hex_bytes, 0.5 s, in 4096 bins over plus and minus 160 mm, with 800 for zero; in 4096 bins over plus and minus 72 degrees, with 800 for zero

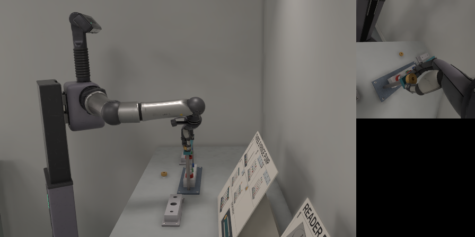R 19 413 1375, 0 100 0, -23 0 97, 24, tips 13 21 105, 20 57 106, 5 58 105, -8 34 55. Base. Camera 604, -1 21 98, 100 4 0

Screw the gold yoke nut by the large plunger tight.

7FE80680E7FB800BD7EA080C8837D47F87C17EF7FC7D57EF8008007E5800800800
